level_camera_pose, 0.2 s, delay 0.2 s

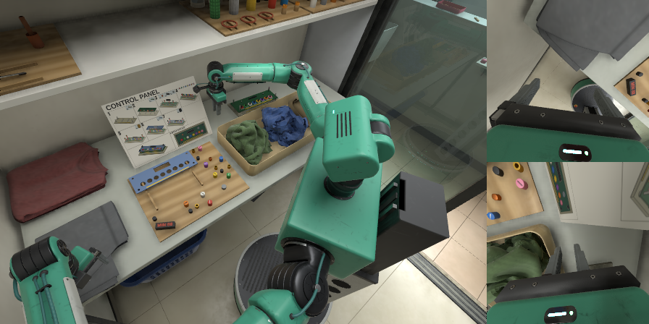R -84 768 926, 0 100 1, -55 0 84, 25. L -379 731 140, -1 100 0, 41 0 91, 110. Base. Camera 1752, 5 78 62, 100 -6 0
R479692481500600501445500584025 L405683285499600500541500591110 B500500500

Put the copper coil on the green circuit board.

R473692456500600500445500584025
